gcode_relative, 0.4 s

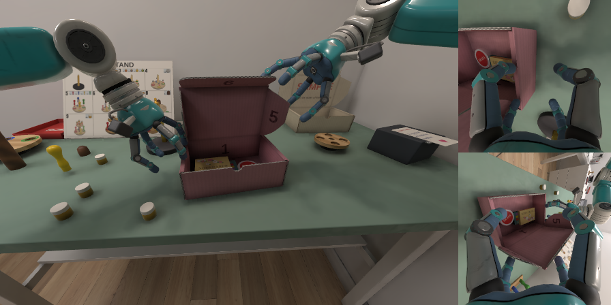R 494 -137 1045, -15 76 -64, 65 56 51, 111, tips 0 -62 123, 62 0 123, 0 63 123, -62 0 123. L 479 116 923, 6 -39 -92, -80 53 -28, 80, tips 0 47 123, 47 0 123, 0 -47 123, -46 0 123. Base. Head -3 30. Camera 165 -5 1103, 87 -5 -50, -5 -100 0

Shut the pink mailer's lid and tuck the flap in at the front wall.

T1 G91 G1 X-21.0 Y10.5 Z-7.3 A0.0 B0.0 C0.0 S110.2
T1 M100 (middle) 0.0 -1.2 0.1
T2 G91 G1 X0.0 Y0.0 Z0.0 A0.0 B0.0 C0.0 S77.6
T2 M100 (index) -1.0 0.0 0.2
